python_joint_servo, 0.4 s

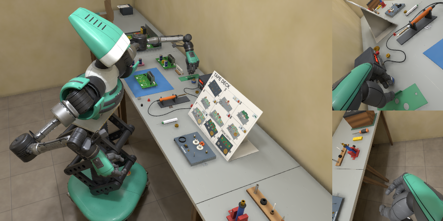R joints 139 128 -101 128 94 -83 80, 362 -421 201, 32 73 -61, 54 -66 -52, 15, tips 15 26 124, 15 68 125, 7 44 74, -10 41 66, -22 39 59. L joints 129 101 -118 67 121 -84 -84, 356 631 68, -2 1 -100, -66 75 2, 13, tips 15 -33 125, 23 -61 125, 6 -61 125, -10 -40 66, -21 -39 60. Torso joints 193. Base. Camera 782 -1163 1096, -25 76 -60, 95 32 2
right.servo_j([2.421, 2.228, -1.758, 2.230, 1.642, -1.457, 1.393])
right.gripper.move(0.015)
right.move_thumb(0.015, 0.026, 0.124)
right.move_index(0.015, 0.068, 0.125)
right.move_middle(0.007, 0.044, 0.074)
right.move_ring(-0.010, 0.041, 0.066)
right.move_little(-0.022, 0.039, 0.059)
left.servo_j([2.252, 1.765, -2.056, 1.161, 2.109, -1.460, -1.470])
left.gripper.move(0.013)
left.move_thumb(0.015, -0.033, 0.125)
left.move_index(0.023, -0.061, 0.125)
left.move_middle(0.006, -0.061, 0.125)
left.move_ring(-0.010, -0.040, 0.066)
left.move_little(-0.021, -0.039, 0.060)
torso.move(0.193)
base.move(0.000, 0.000, 0.000)

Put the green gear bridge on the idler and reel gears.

right.servo_j([2.420, 2.225, -1.760, 2.229, 1.641, -1.456, 1.395])
right.gripper.move(0.016)
right.move_thumb(0.016, 0.026, 0.124)
right.move_ring(-0.010, 0.041, 0.065)
left.servo_j([2.228, 1.674, -2.152, 1.039, 2.218, -1.417, -1.554])
left.move_ring(-0.010, -0.040, 0.067)
